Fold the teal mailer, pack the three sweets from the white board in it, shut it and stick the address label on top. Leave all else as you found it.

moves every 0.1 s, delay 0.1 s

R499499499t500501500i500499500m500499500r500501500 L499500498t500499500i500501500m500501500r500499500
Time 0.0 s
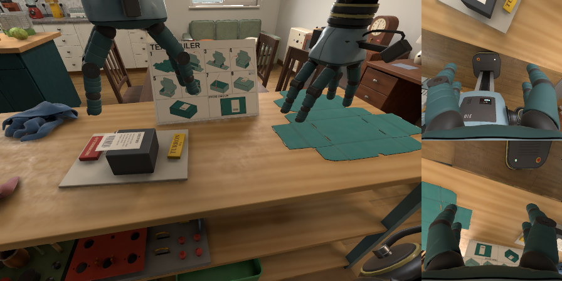C538 R553546337500600500411500455112t519434631i519566631m481566631r481434631e596512277 L476530316500600500589500545112t519566631i519434631m481434631r481566631e444511256 E473538

R494499503t500505500i500495500m500495500r500505500 L493500499t500495500i500505500m500505500r500495500
R487499509 L483500500
R484500511t500505500i500496500m500496500r500504500 L479500501t500495500i500505500m500505500r500495500
R487500509t500504500i500496500m500496500r500504500 L483500500t500495500i500505500m500505500r500495500
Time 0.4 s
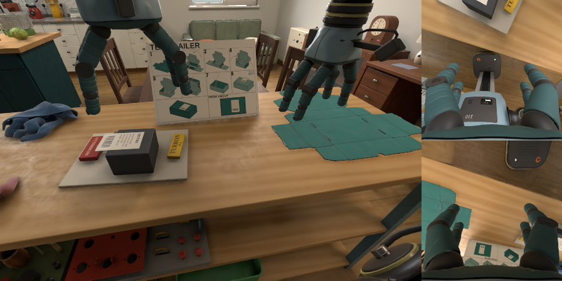C538 R551546338500600499411500455107t519439631i519561631m481561631r481439631e595511278 L473530316500600500589500545107t519561631i519438631m481438631r481562631e443511256 E473538

Rt500504500i500496500m500496500r500504500 Lt500495500i500505500m500505500r500495500
Rt500504500i500496500m500496500r500504500 Lt500495500i500504500m500504500r500496500
Rt500504500i500496500m500496500r500504500 Lt500496500i500504500m500504500r500496500
Rt500504500i500496500m500496500r500504500 Lt500496500i500504500m500504500r500496500
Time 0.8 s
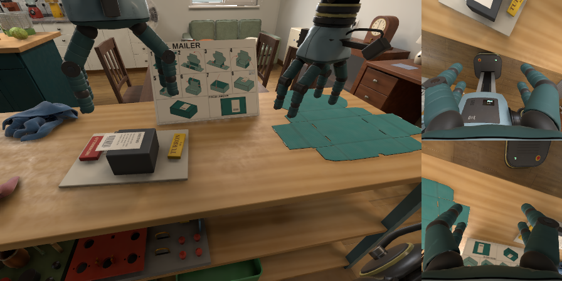C538 R549546340500600499411500455097t519444631i519557632m481557632r481443632e593509280 L471530316500600500589500545095t519555631i519444631m481444631r481556631e441511256 E473538

Rt500504500i500496500m500496500r500504500 Lt500496500i500504500m500504500r500496500
Rt500504500i500496500m500496500r500504500 Lt500496500i500504500m500504500r500496500
R499499498t500504500i500496500m500496500r500504500 Lt500496500i500504500m500504500r500496500
R500498497t500504500i500496500m500496500r500504500 L499499497t500495500i500504500m500504500r500496500
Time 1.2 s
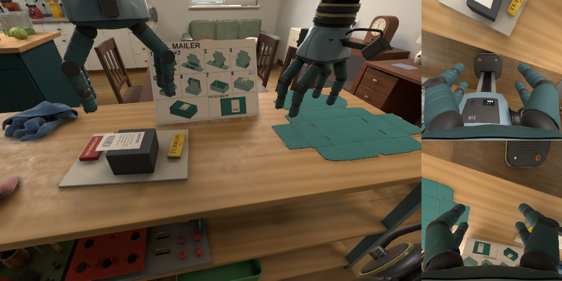C538 R549546340500600499411500455088t519449631i519552632m481552632r481448632e593509280 L471530316500600500589500545086t519551631i519448631m481448631r481552631e441511256 E473538

Rt500504500i500496500m500496500r500504500 Lt500495500i500504500m500504500r500496500
R499498497t500504500i500496500m500496500r500504500 L498499497t500495500i500504500m500504500r500496500
Rt500504500i500496500m500496500r500504500 Lt500495500i500504500m500504500r500496500
Rt500504500i500496500m500496500r500504500 Lt500495500i500504500m500504500r500496500
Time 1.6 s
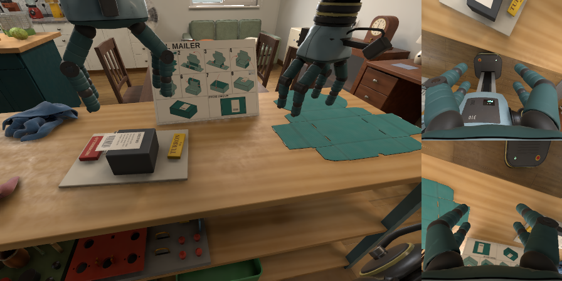C538 R549546340500600500411500455078t519454631i519548631m481548631r481452631e593509280 L470530316500600500589500545076t519545631i519452631m481452631r481548631e440511256 E473538

Rt500504500i500496500m500496500r500504500 Lt500495500i500504500m500504500r500495500
Rt500504500i500496500m500496500r500504500 Lt500495500i500504500m500504500
R500499499t500504500i500496500m500496500r500504500 Lt500495500i500505500m500505500r500495500
Rt500504500i500496500m500496500r500504500 Lt500495500i500505500m500505500r500495500
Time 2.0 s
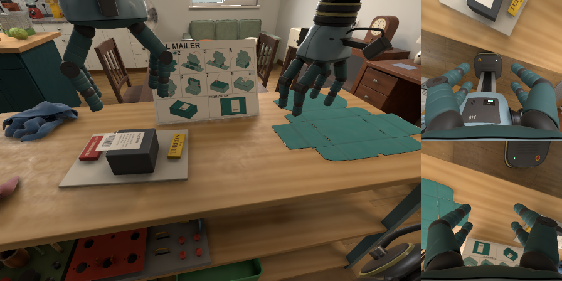C538 R549546340500600500411500455069t519458631i519544631m481544631r481456631e593509280 L470530316500600500589500545066t519539631i519457631m481457631r481543631e440511256 E473538

Rt500505500i500496500m500496500r500504500 Lt500495500i500505500m500505500r500495500
R500498498t500505500i500496500m500496500r500504500 L500499498t500495500i500505500m500505500r500495500
R500495498t500505500i500496500m500496500r500504500e500496501 L500495498t500495500i500505500m500505500r500495500e501496500
R500489498t500505500i500496500m500496500r500504500e500490501 L500489498t500495500i500505500m500505500r500495500e500489500
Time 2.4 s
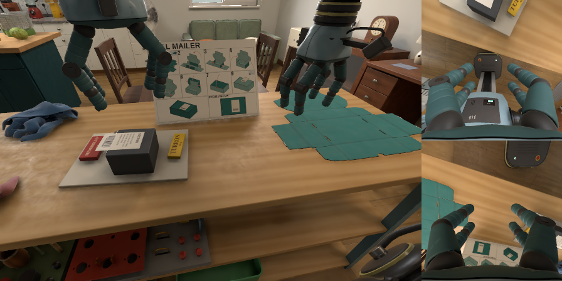C538 R549546340500600499411500455060t519464631i519540631m481540631r481460631e593509280 L470530316500600500589500545054t519533631i519462631m481462631r481538631e440511256 E473538

R499481499t500505500i500495500m500495500r500505500e500482501 L499482498t500495500i500505500m500505500r500495500e500482500
R499474499t500505500i500495500m500495500r500505500e499476501 L499475498t500495500i500505500m500505500r500495500e502477501
R499467499t500505500i500495500m500495500r500505500e498471501 L499468498t500495500i500505500m500505500r500495500e506474501
R499465498t500505500i500495500m500495500r500505500e498469500 L499465498t500495500i500505500m500505500r500495500e508472501
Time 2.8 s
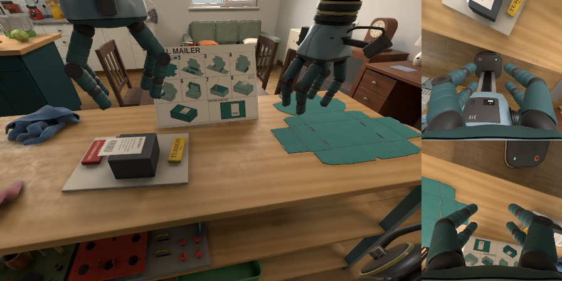C538 R549546340500600500411500455049t519470631i519535631m481535631r481465631e593510280 L470529316500600500589500545043t519527631i519467631m481467631r481532631e440512255 E473538

R500466498t500506500i500495500m500495500r500505500e498469500 L500466498t500494500i500505500m500505500r500495500e506472501
R500468498t500506500i500495500m500495500r500505500e499470500 L500469498t500494500i500505500m500505500r500495500e504472501
R500469499t500506500i500494500m500494500r500506500e499471501 L500470498t500495500i500506500m500506500r500495500e503472501
R499471499t500506500i500494500m500494500r500506500e500472501 L499471499t500494500i500506500m500506500r500494500e501472501
